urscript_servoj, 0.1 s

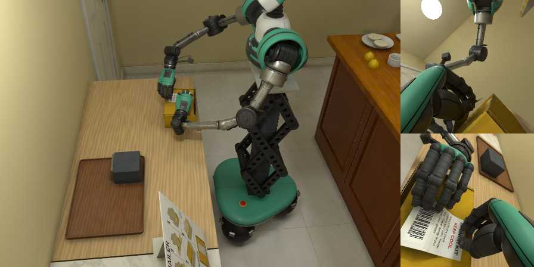R joints 55 33 -68 89 75 -56 -25, 481 -20 974, 0 0 -100, 33 94 0, 10, tips 15 35 124, 21 59 125, 4 60 125, -12 60 121, -27 62 109. L joints 25 20 -32 63 -49 90 64, 392 18 982, -10 -90 -43, 28 39 -88, 0, tips 15 -41 124, 22 -52 125, 4 -52 125, -13 -51 122, -27 -50 109. Torso joints 398. Base. Camera 470 1578 2126, -7 -75 -66, -100 8 0
servoj([0.9572, 0.5805, -1.1786, 1.5611, 1.3145, -0.9784, -0.4367]) # right
rq_move(229) # right
set_thumb([0.015, 0.035, 0.124]) # right
set_index([0.021, 0.059, 0.125]) # right
set_middle([0.004, 0.060, 0.125]) # right
set_ring([-0.012, 0.060, 0.121]) # right
set_little([-0.027, 0.062, 0.109]) # right
servoj([0.4341, 0.3526, -0.5596, 1.0938, -0.8590, 1.5728, 1.1131]) # left
rq_move(255) # left
set_thumb([0.015, -0.041, 0.124]) # left
set_index([0.022, -0.052, 0.125]) # left
set_middle([0.004, -0.052, 0.125]) # left
set_ring([-0.013, -0.051, 0.122]) # left
set_little([-0.027, -0.050, 0.109]) # left
set_torso([0.398])
set_base([0.000, 0.000, 0.0000])

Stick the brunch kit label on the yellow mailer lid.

servoj([0.9604, 0.5712, -1.1777, 1.5449, 1.3295, -0.9841, -0.4652]) # right
set_ring([-0.013, 0.061, 0.121]) # right
servoj([0.4317, 0.3529, -0.5569, 1.0946, -0.8585, 1.5662, 1.1116]) # left
set_thumb([0.015, -0.054, 0.120]) # left
set_index([0.021, -0.043, 0.121]) # left
set_middle([0.004, -0.050, 0.124]) # left
set_ring([-0.012, -0.049, 0.120]) # left
set_little([-0.027, -0.051, 0.109]) # left
set_base([0.000, 0.000, 0.0001])
